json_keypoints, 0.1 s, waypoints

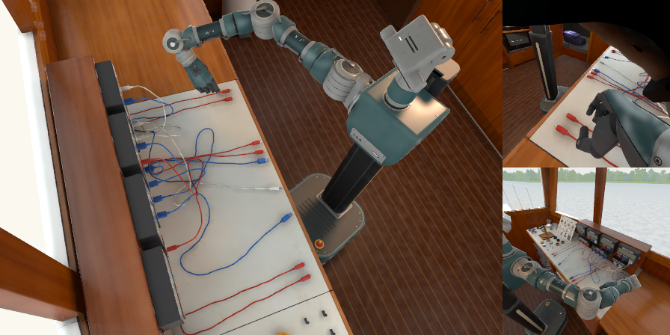R 259 -550 896, -45 12 -89, 21 98 3, 12, tips 17 28 106, 17 66 108, 6 43 74, -10 40 66, -21 39 60. Base. Camera 811 170 1985, -35 -30 -89, -76 65 8
{"arm": {"points": [312.5, -564.1, 1002.1, 255.7, -565.2, 895.2, 262.4, -534.1, 896.0], "thumb": [17.2, 27.7, 106.4], "index": [17.3, 65.9, 107.9], "middle": [6.1, 43.3, 74.1], "ring": [-9.9, 40.3, 66.1], "little": [-21.1, 39.0, 59.9]}, "base": [0.0, 0.0, 0.000]}

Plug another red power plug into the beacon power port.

{"arm": {"points": [296.2, -593.6, 970.1, 232.5, -582.8, 867.7, 243.9, -552.8, 868.8], "thumb": [18.0, 27.2, 106.7], "index": [17.6, 66.1, 107.5], "middle": [6.1, 43.4, 74.3], "ring": [-10.0, 40.4, 65.8], "little": [-20.9, 39.3, 60.0]}, "base": [-0.1, 0.0, 0.000]}
